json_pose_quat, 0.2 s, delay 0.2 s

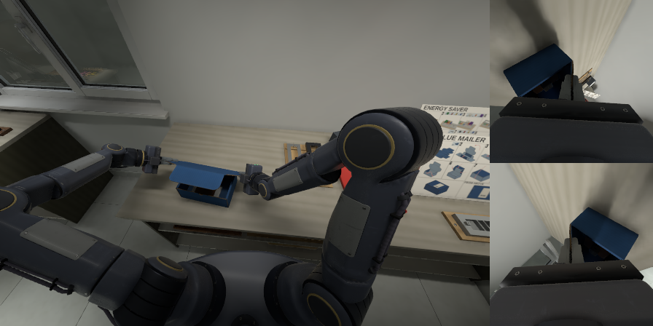R 460 15 945, 66 45 -61, -72 12 -69, 2. L 533 323 944, 39 -70 -60, 70 -21 69, 2. Base. Head 0 50. Camera 48 3 1515, 64 0 -77, 0 -100 0
{"right": {"position": [0.460, 0.015, 0.945], "rotation": [0.432, -0.655, 0.612, -0.099], "gripper": 0.002}, "left": {"position": [0.533, 0.323, 0.944], "rotation": [0.446, 0.776, 0.446, -0.007], "gripper": 0.002}, "base": [0.000, 0.000, 0.000], "head": [0.000, 0.874]}

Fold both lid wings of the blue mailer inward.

{"right": {"position": [0.494, -0.020, 0.955], "rotation": [0.377, -0.651, 0.658, 0.013], "gripper": 0.000}, "left": {"position": [0.553, 0.288, 0.956], "rotation": [0.368, 0.758, 0.533, -0.085], "gripper": 0.000}, "base": [0.000, 0.000, 0.001], "head": [0.001, 0.874]}
